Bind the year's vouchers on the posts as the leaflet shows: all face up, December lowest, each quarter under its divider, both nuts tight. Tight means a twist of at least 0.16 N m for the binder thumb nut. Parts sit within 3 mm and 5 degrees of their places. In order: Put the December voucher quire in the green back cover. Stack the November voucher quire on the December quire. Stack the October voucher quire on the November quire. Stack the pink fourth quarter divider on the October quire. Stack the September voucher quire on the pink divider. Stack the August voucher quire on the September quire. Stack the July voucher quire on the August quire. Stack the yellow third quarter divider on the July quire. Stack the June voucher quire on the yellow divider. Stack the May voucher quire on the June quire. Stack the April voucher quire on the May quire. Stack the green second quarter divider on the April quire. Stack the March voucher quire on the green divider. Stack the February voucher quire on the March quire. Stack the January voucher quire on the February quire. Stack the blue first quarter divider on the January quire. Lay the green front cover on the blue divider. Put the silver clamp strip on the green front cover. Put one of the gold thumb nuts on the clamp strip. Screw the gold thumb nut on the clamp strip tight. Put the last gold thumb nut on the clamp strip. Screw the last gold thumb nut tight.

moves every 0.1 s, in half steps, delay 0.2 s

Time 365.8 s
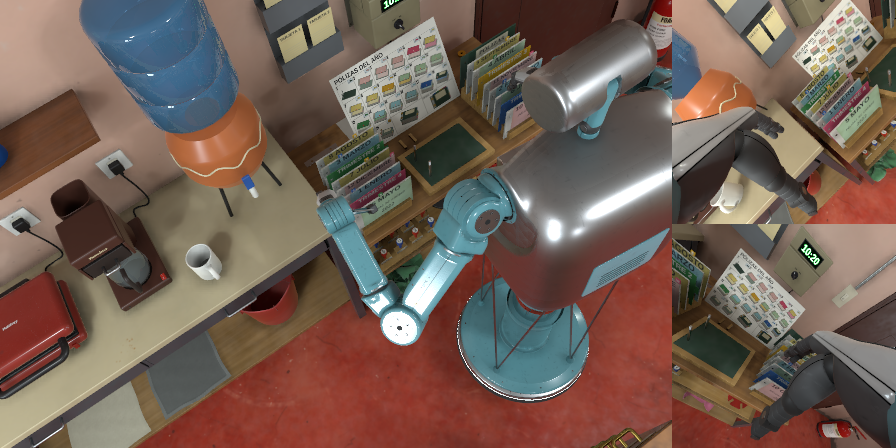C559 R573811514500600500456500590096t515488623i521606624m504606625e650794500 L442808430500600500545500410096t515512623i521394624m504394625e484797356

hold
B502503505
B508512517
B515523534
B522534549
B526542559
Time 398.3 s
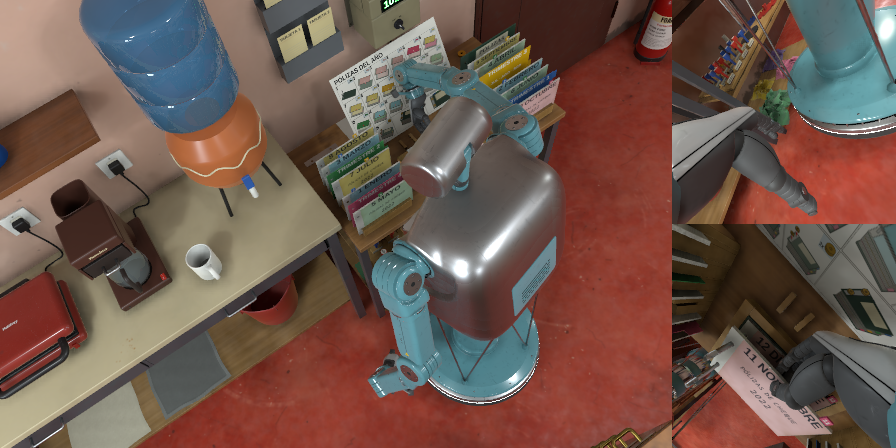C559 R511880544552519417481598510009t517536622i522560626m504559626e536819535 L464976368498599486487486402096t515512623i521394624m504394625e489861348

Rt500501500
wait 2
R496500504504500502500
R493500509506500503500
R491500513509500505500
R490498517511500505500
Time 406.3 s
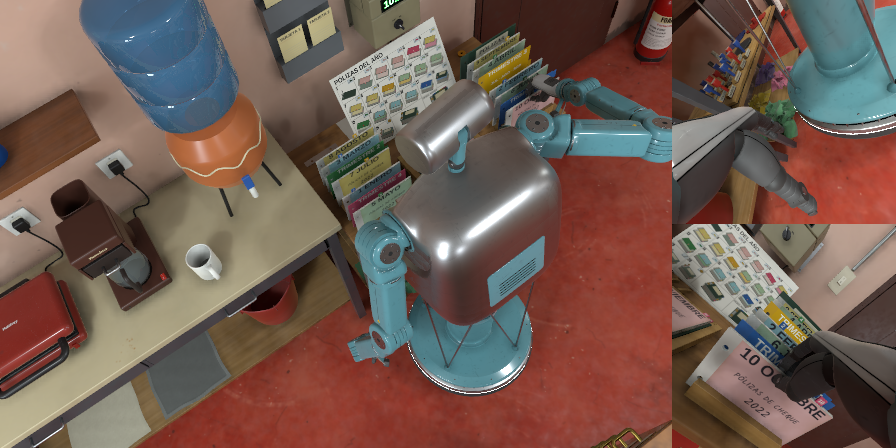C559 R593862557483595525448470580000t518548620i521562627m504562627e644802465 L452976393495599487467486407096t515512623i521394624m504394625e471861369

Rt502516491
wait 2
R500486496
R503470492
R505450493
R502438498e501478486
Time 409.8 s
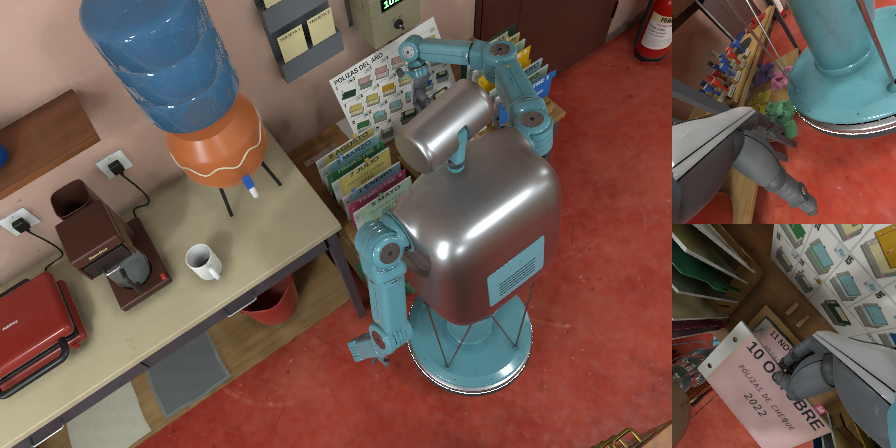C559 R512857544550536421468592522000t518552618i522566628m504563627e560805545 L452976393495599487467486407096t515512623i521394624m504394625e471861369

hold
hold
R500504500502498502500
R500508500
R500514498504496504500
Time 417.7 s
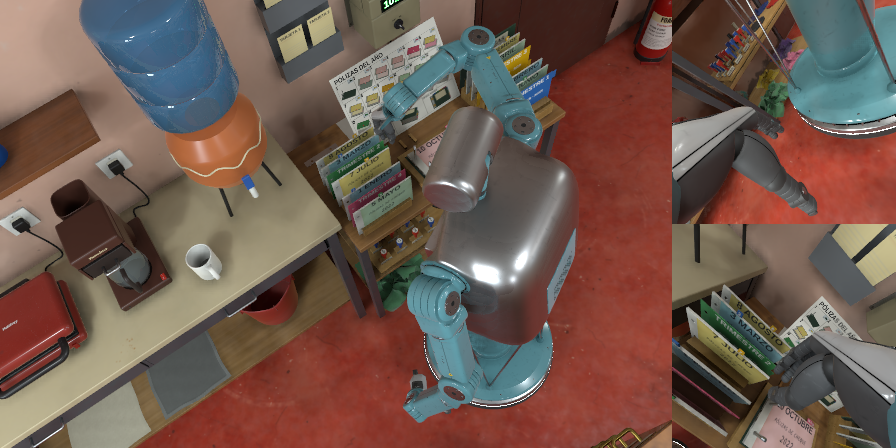C559 R477831508511598483445520581020t515529624i522566628m504563627e542787542 L486976351501599486508486401096t515512623i521394624m504394625e514861336

hold
hold
R492504483507500505500t500503500i499492497m500495498
R482510461515500511500t500505500
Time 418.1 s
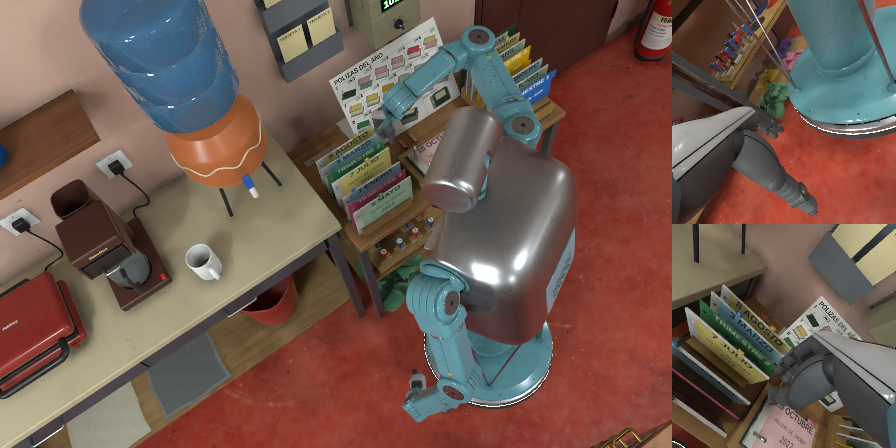C559 R477831509511598483445521581020t515529624i522566628m504563627e542787543 L486976351501599486508486401096t515512623i521394624m504394625e513861336

R475516442521500514500e429490472
R470518433526500518500t500502500i500499500e412476458
R469520429528500520500t501503499i500497499m500498499e402462443
R473524430528502520500t500501500i500500501m500499500e399462429
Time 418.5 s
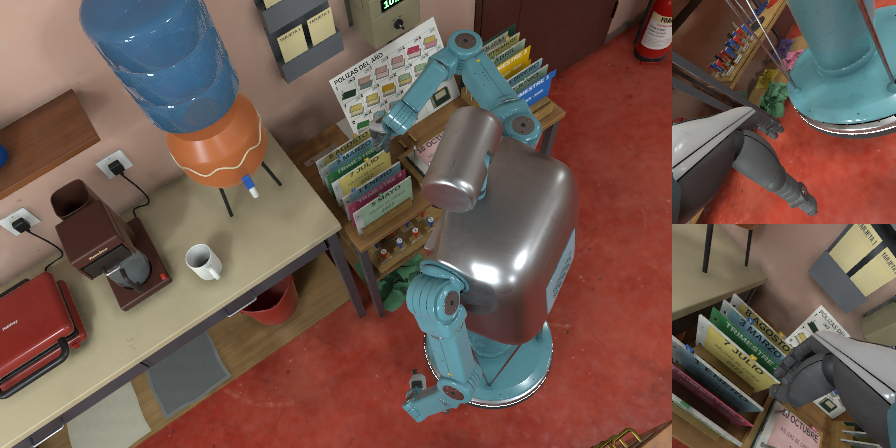C559 R472834500503600494444506583009t515534624i521558625m504558625e533786540 L486976351501599486508486401096t515512623i521394624m504394625e513861336

R482534437528502518500t500503500i500499500m500499500e404466420
R491544447528500518500t501508498i500496498m500498499e412474414
R501544464524500516500t501500500i500499500m500501500e431484424
R508538477515500511500t500498501i500502501e455492446
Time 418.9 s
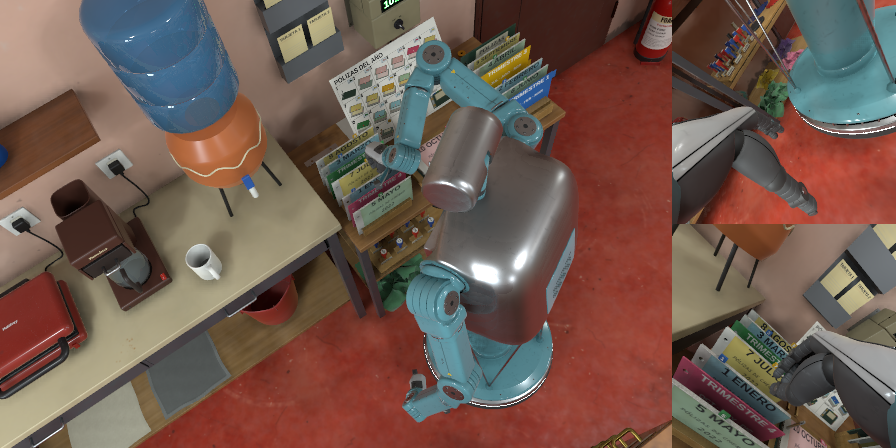C559 R467840487490598516446481582005t515536624i521557625m504557625e513779526 L486976351501599486508486401096t515512623i521394624m504394625e513861336

R507522491509500505500e477496472
R504508498502500502500
hold
hold
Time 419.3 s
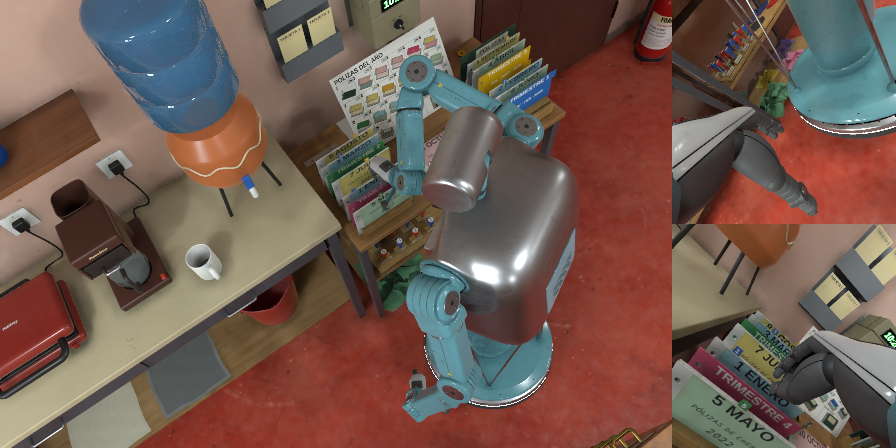C559 R468847483483595526448469579006t515536624i521557625m504558625e502776514 L486976351501599486508486401096t515512623i521394624m504394625e513861336

R498514502
R498526502
R498528502
R500526502
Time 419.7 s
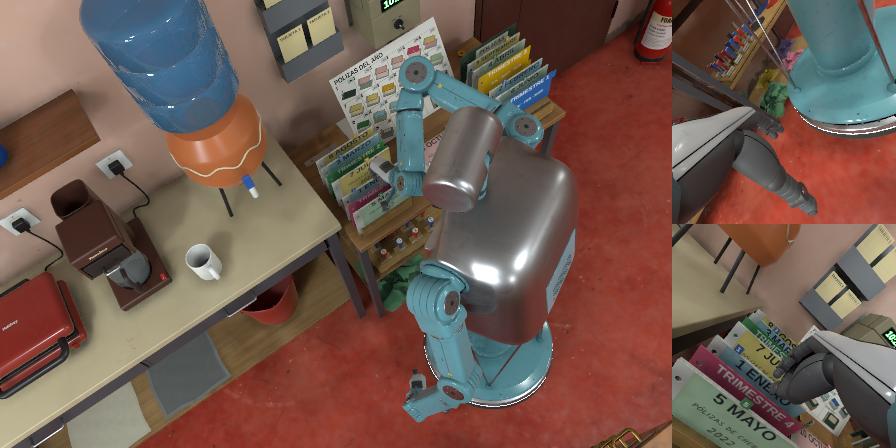C559 R467849483483595526448469580007t515536625i521557625m504558625e502777514 L486976351501599486508486401096t515512623i521394624m504394625e513861336

R500524500
R500524500
R500522500
R500518500
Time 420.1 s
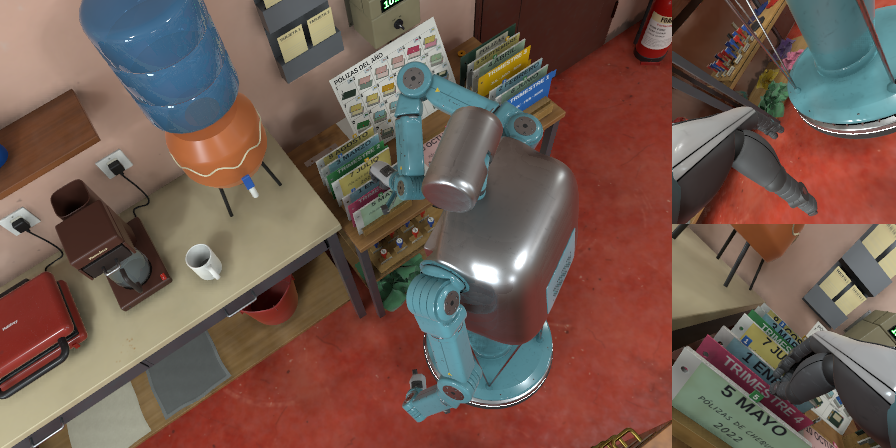C559 R467854484483595526448469579007t515536625i521557625m504558625e500781513 L486976351501599486508486401096t515512623i521394624m504394625e513861336

R500516500
R500516500
R500514498
R502510496
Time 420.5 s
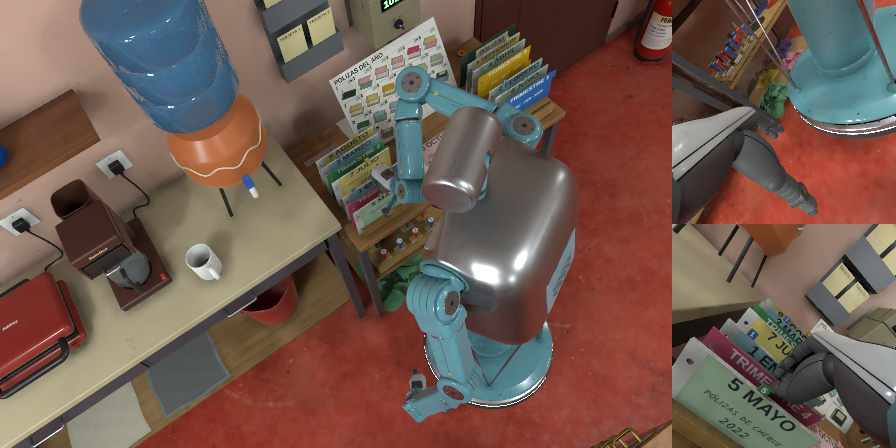C559 R467858484483595526448469579007t515536625i521557625m504558625e500785513 L486976351501599486508486401096t515512623i521394624m504394625e513861336

R502506498e495498492
Re497496494
hold
hold
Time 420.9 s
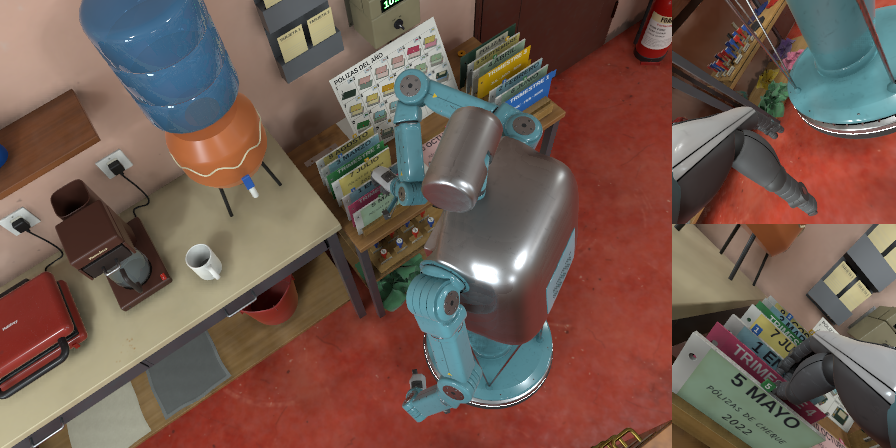C559 R468860483483595526448469579006t515536625i521557625m504558625e499786512 L486976351501599486508486401096t515512623i521394624m504394625e513861336

Rt501510497
Rt502514495
Rt502514495
Rt503513494
Rt503513494
